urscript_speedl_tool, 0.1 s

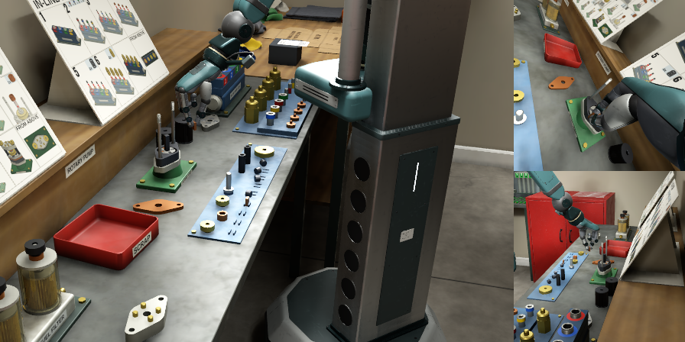R -128 529 1395, 1 100 -8, -91 -3 -41, 0, tips 15 38 124, 17 54 126, 7 45 63. Base. Camera 1472, 1 42 91, 100 -3 0

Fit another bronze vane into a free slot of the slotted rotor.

speedl(in_tool([-0.026, 0.162, 0.050, 0.01, 0.00, 0.07]), a=5)
rq_move(255)
set_thumb([0.000, 0.000, 0.000])
set_index([0.000, 0.000, 0.000])
set_middle([0.000, 0.000, 0.000])
set_base([0.000, 0.000, 0.00])
